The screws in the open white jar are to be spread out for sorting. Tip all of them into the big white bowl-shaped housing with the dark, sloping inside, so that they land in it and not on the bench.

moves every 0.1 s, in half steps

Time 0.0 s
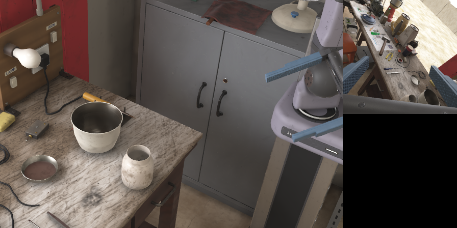C538 R565644448409537482467459585128e617602534

hold
R495506505500502500500
R488516512500506498500
R476534524499514496500
R461556540497522493500
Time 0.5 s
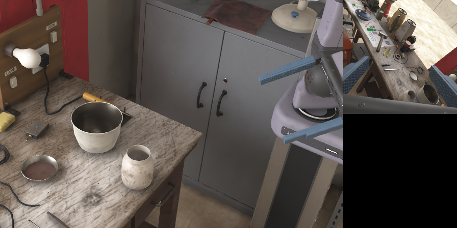C538 R562648451408538487471459586128e617602533

R449574552495526491500
R441588561494528489500
R438594567494528489500
R436596567492528487500
R437596565490526486500
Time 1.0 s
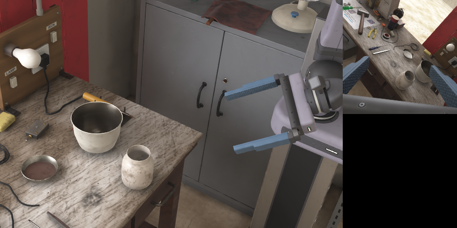C538 R544674468413548509492468594128e618601528

R437596563490524486500
R439594563488522486500
R439594561488522488500
R439596561488520488500
R438596559486518488500
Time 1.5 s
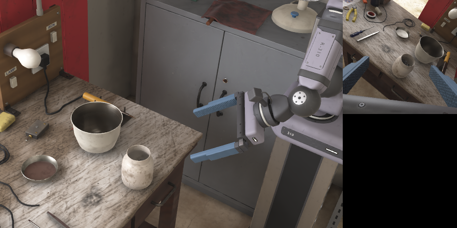C538 R527700485422560520508478597128e613602517

R436594558484514489500
R436594556483510491500
R439590553481506491500
R444584547481500493500
R451572539483498495500
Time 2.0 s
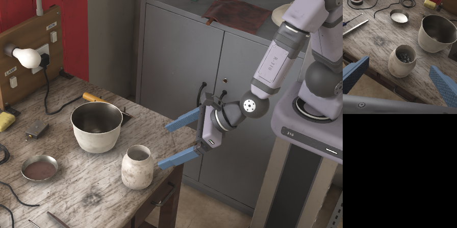C538 R511724500429569514513493599128e595607510

R461558530485496495500
R470540519488496496500
R484524512492496499500
R491512505
hold
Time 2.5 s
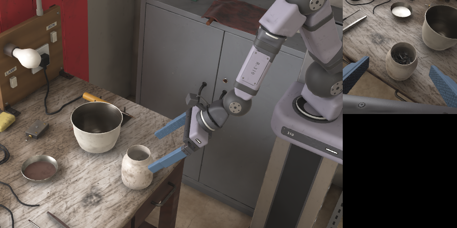C538 R505732504430571507510500599128e584611511

hold
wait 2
R498500500
R491510503
R481524505
R468542507
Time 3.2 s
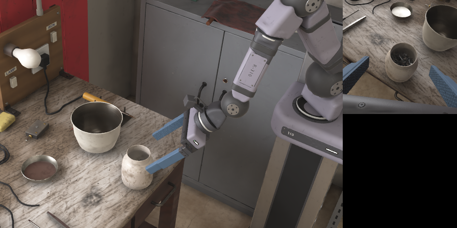C538 R503734504430571507510500599128e581613511

R458556509
R454564509
R456564509
R463558506
R469548505
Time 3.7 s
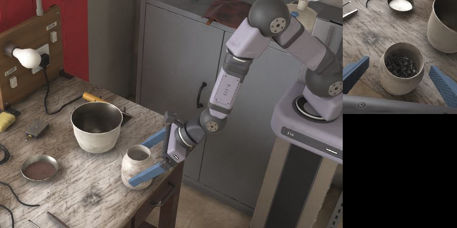C538 R492750507430571507511500599128e564627509

R479532503500500500500
R489518502500500500460
R496508499500500500460
R498504500500500500460
R498500500500500500460
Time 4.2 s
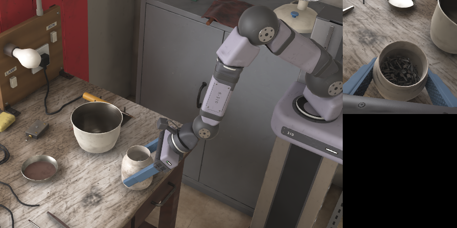C538 R489755507430571507511500599088e560632509

R500500500500500500490
R500500500500500500490
R500500500500500500490
R500500500500500500490
hold
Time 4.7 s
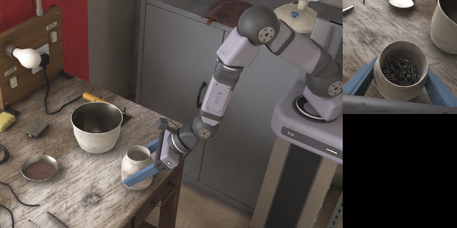C538 R489755507430571507511500599087e561632509

hold
R500498500
R498490500
R498474502
R491446505493508503500
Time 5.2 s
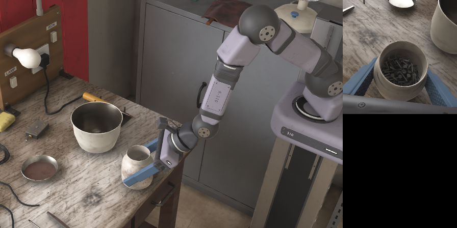C538 R489754507431572507511500599087e562630509

R484422510487516504500
R471404516479524507500
R460398524474532510500
R446402532471536514500
R440412535469536515500
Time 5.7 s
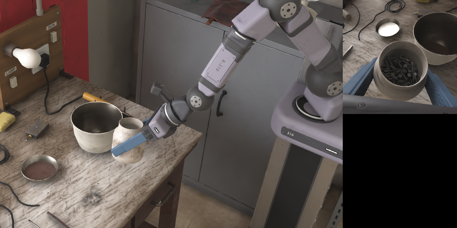C538 R480731512428569510533520592087e572618515

R431424539469536517500
R426436543470534519500
R421452548470534519500
R419464551468534521500
R417482551468530521500
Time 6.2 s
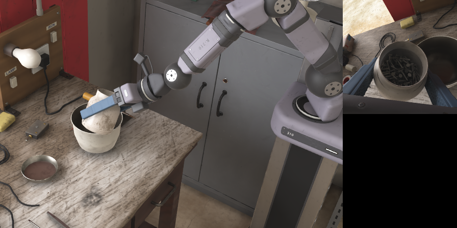C538 R460716525422560516553552567087e570619520

R421494548472526520500
R441504537479520515500
R462504522486514512500
R485500508
hold
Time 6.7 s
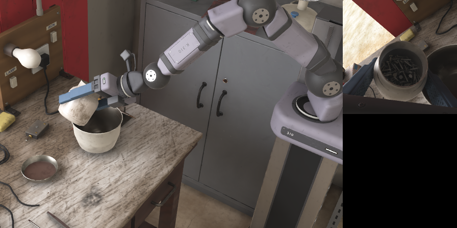C538 R446717533418554519556568547087e561627523

hold
hold
hold
hold
hold
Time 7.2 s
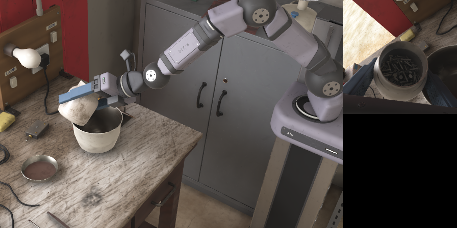C538 R446716533418554519555568548087e561627523

hold
hold
hold
R500494500493504505500
R496494501488510510500
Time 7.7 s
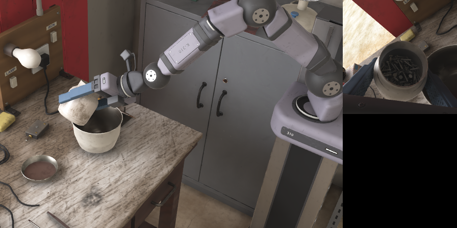C538 R446716533417553519555569546087e561627523

R493494507479518517500
R488492510472524522500
R488490512468524525500
R486490510467524529500
R486490512467524531500
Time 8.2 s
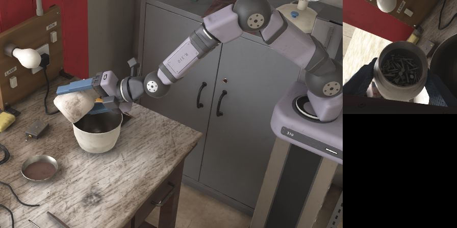C538 R442715536412541524545588516087e558631522

R486492512467522531500
R488490512467520531500
R490490511467520531500
R492490511467518531500
R494490511469514531500
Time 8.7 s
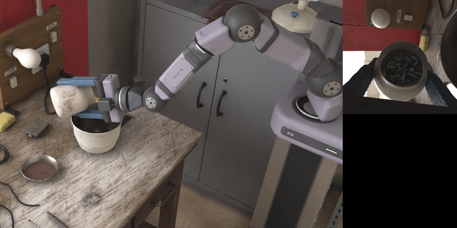C538 R439714538408526530522596484087e554638521

R498490512470512532500
R500490512473510530500
R504490511475508528500
R506490511477508527500
R509490510480506525500
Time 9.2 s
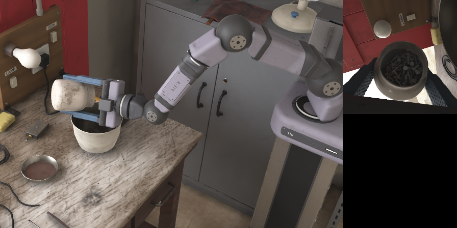C538 R439713541406507534491590457087e550645521

R511492508480506525500
R511492510480504525500
R513492510482504523500
R515490509482502525500
R517490505482502525500
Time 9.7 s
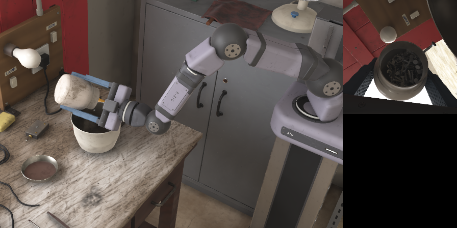C538 R442711544408493538471576442087e548651520

R517490505482500525500
R517488505482500523500
R519484505484500524500
R522478504484500526500
R522474504484498526500
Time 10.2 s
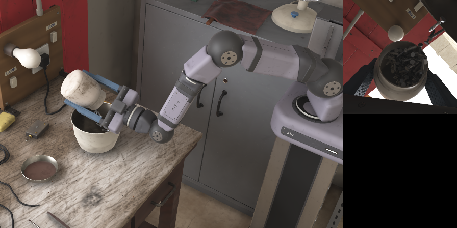C538 R447708545411479540456557430087e546656520

R522472504484498526500
R522474504484496526500
R520478503484496526500
R518482503486496524500
R516488503488494522500
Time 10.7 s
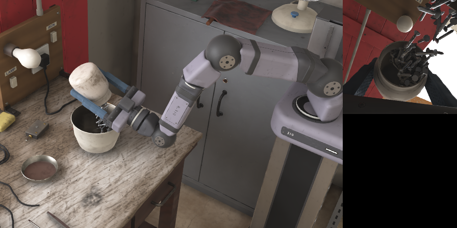C538 R453702546416465541448534422087e546659520

R512494502491494517500
R508496503494498511500
R504498501497500506500
hold
hold
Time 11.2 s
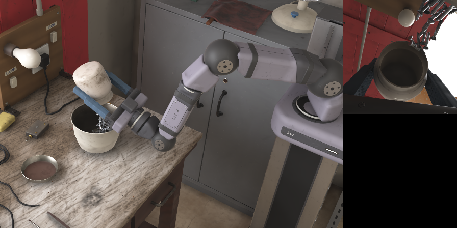C538 R455701546418459540447525419086e545662520

hold
hold
hold
hold
hold
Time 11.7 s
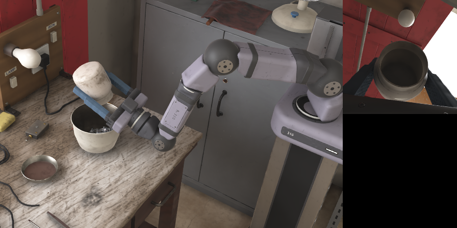C538 R454701546418459540447525419086e545662520

hold
hold
R500500500503502492500
R500502500509504485500
R500504500517506472500
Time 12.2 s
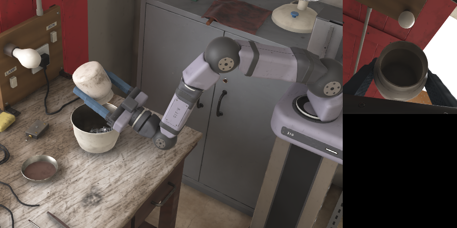C538 R454702546417462541447530421086e545659520

R500506498525508459500
R503506494535508447500
R506508489541506438500
R510510486545500436500
R513512482549496437500
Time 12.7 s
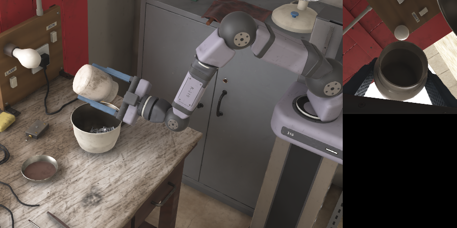C538 R455703544408488538465570438086e553640520

R518514479550490439500
R520516475552486440500
R525516472554480442500
R528518468553476446500
R530520466553472448500
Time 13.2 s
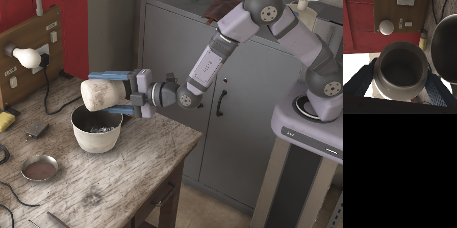C538 R461708537408526529523596486086e565623520

R530522462553468450500
R535526461554464452500
R537528459554460456500
R540532456553456458500
R542536456553452460500
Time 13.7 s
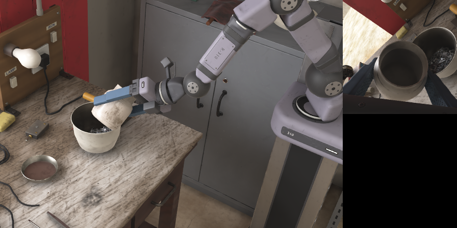C538 R471715526417552519555571544086e574616519

R542542454553450464500
R544550453550448468500
R544560453552446470500
R544570455551444474500
R541584458546446479500
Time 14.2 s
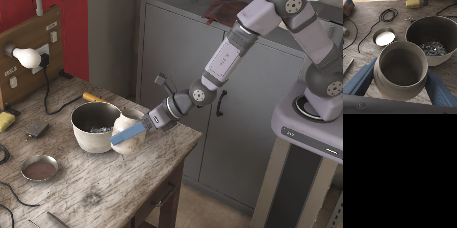C538 R483730514427568511535523591086e574617515

R537592461539450484500
R525590472526466490500
R515578484513482496500
R508560491504494499500
R505542497
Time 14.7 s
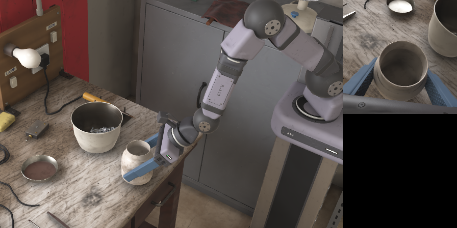C538 R489751507431572507510500599086e563629510

R500524498
R500514500
hold
hold
hold
R500500502500500500500
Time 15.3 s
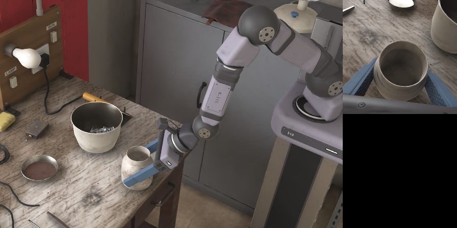C538 R489755507430571507511500599086e561632509

R500500500500500500540
R500500500500500500540
R500500500500500500531
hold
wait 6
R498502500
